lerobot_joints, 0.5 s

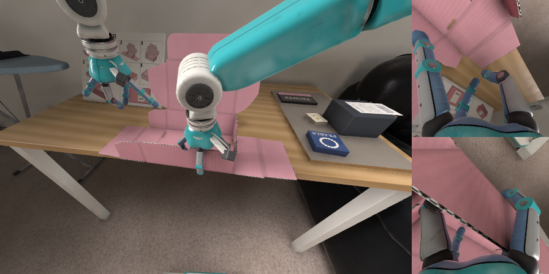R joints 83 11 -101 81 69 -64 13, 429 17 755, 23 -2 -97, 13 99 0, 93, tips 0 -54 123, 55 0 123, 0 53 123, -54 0 123. L joints 96 50 -112 93 91 -58 60, 517 254 861, 14 13 -98, -99 4 -13, 9, tips 0 11 124, 95 0 110, 0 -11 123, -96 0 108. Torso joints 434. Base. Head 2 40. Camera 160 3 1036, 77 3 -64, 4 -100 0
{"right_j1.pos": 83.4, "right_j2.pos": 10.9, "right_j3.pos": -100.9, "right_j4.pos": 81.0, "right_j5.pos": 69.2, "right_j6.pos": -63.7, "right_j7.pos": 13.1, "right_grip.pos": 74, "right_thumb_x.pos": 0.0, "right_thumb_y.pos": -54.2, "right_thumb_z.pos": 123.2, "right_index_x.pos": 54.8, "right_index_y.pos": 0.0, "right_index_z.pos": 123.1, "right_middle_x.pos": 0.0, "right_middle_y.pos": 52.6, "right_middle_z.pos": 122.9, "right_ring_x.pos": -54.2, "right_ring_y.pos": 0.0, "right_ring_z.pos": 123.3, "left_j1.pos": 96.1, "left_j2.pos": 49.7, "left_j3.pos": -111.7, "left_j4.pos": 92.7, "left_j5.pos": 90.8, "left_j6.pos": -58.3, "left_j7.pos": 59.7, "left_grip.pos": 7, "left_thumb_x.pos": 0.0, "left_thumb_y.pos": 11.3, "left_thumb_z.pos": 123.6, "left_index_x.pos": 95.2, "left_index_y.pos": 0.0, "left_index_z.pos": 109.5, "left_middle_x.pos": 0.0, "left_middle_y.pos": -10.9, "left_middle_z.pos": 123.4, "left_ring_x.pos": -96.5, "left_ring_y.pos": 0.0, "left_ring_z.pos": 108.3, "t1.pos": 433.6, "forward.pos": 0.0, "left.pos": 0.0, "turn_left.pos": 0.0, "pan.pos": 2.0, "tilt.pos": 39.8}

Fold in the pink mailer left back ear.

{"right_j1.pos": 82.9, "right_j2.pos": 9.8, "right_j3.pos": -101.4, "right_j4.pos": 78.9, "right_j5.pos": 70.0, "right_j6.pos": -64.2, "right_j7.pos": 12.0, "right_grip.pos": 82, "right_thumb_x.pos": 0.0, "right_thumb_y.pos": -54.9, "right_thumb_z.pos": 123.3, "right_index_x.pos": 52.3, "right_index_y.pos": 0.0, "right_index_z.pos": 123.2, "right_middle_x.pos": 0.0, "right_middle_y.pos": 61.1, "right_middle_z.pos": 124.0, "right_ring_x.pos": -54.6, "right_ring_y.pos": 0.0, "right_ring_z.pos": 123.2, "left_j1.pos": 85.7, "left_j2.pos": 53.4, "left_j3.pos": -111.9, "left_j4.pos": 79.4, "left_j5.pos": 82.2, "left_j6.pos": -38.8, "left_j7.pos": 27.0, "left_grip.pos": 7, "left_thumb_x.pos": 0.0, "left_thumb_y.pos": 11.1, "left_thumb_z.pos": 123.5, "left_index_x.pos": 97.1, "left_index_y.pos": 0.0, "left_index_z.pos": 107.5, "left_middle_x.pos": 0.0, "left_middle_y.pos": -11.5, "left_middle_z.pos": 123.5, "left_ring_x.pos": -96.9, "left_ring_y.pos": 0.0, "left_ring_z.pos": 107.8, "t1.pos": 431.8, "forward.pos": -0.1, "left.pos": 0.0, "turn_left.pos": 0.0, "pan.pos": 2.0, "tilt.pos": 39.7}
